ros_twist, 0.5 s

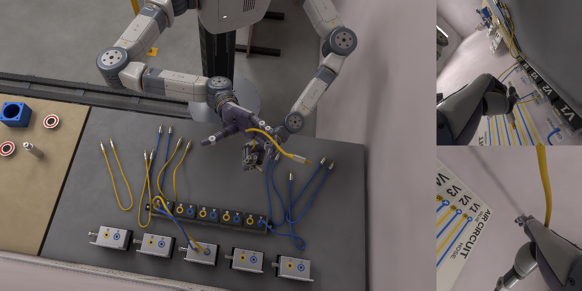R 717 -252 486, 72 -60 36, 58 80 18, 96, tips 15 -36 107, 21 129 108, 4 130 109, -12 129 105, -30 124 85. L 682 -175 145, 82 -55 -17, 56 82 4, 0, tips 37 -64 102, 21 -43 63, 5 -40 64, -10 -38 58, -22 -37 55. Base. Camera 962 -377 1184, -36 12 -92, 34 94 -1

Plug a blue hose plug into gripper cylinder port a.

right_twist: {linear: {x: 0.001, y: -0.002, z: 0.025}, angular: {x: 0.00, y: 0.00, z: 0.00}}
right_gripper: {position: 0.096}
right_thumb: {thumb_x: 0.000, thumb_y: 0.000, thumb_z: 0.000}
right_index: {index_x: 0.000, index_y: 0.000, index_z: 0.000}
right_middle: {middle_x: 0.000, middle_y: 0.000, middle_z: 0.000}
right_ring: {ring_x: -0.001, ring_y: 0.003, ring_z: 0.000}
right_little: {little_x: 0.000, little_y: 0.000, little_z: 0.000}
left_twist: {linear: {x: 0.000, y: 0.001, z: 0.000}, angular: {x: 0.00, y: 0.00, z: 0.00}}
left_gripper: {position: 0.000}
left_thumb: {thumb_x: 0.000, thumb_y: -0.002, thumb_z: -0.001}
left_index: {index_x: -0.002, index_y: 0.003, index_z: 0.001}
left_middle: {middle_x: 0.000, middle_y: 0.000, middle_z: 0.000}
left_ring: {ring_x: 0.000, ring_y: 0.000, ring_z: 0.000}
left_little: {little_x: 0.001, little_y: 0.000, little_z: -0.002}
cmd_vel: {linear: {x: 0.000, y: 0.000}, angular: {z: 0.000}}
